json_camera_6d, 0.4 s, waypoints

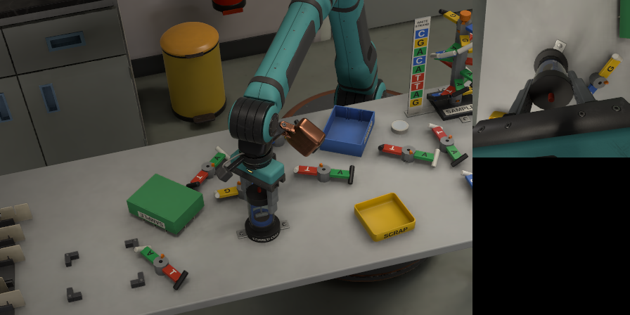R 52 94 1664, 8 75 66, -76 -38 53, 58. Camera 1253, -9 -75 -65
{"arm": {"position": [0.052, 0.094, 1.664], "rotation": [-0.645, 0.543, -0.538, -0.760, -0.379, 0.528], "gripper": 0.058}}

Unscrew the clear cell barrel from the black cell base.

{"arm": {"position": [0.052, 0.092, 1.662], "rotation": [-0.533, 0.592, -0.605, -0.841, -0.293, 0.454], "gripper": 0.048}}
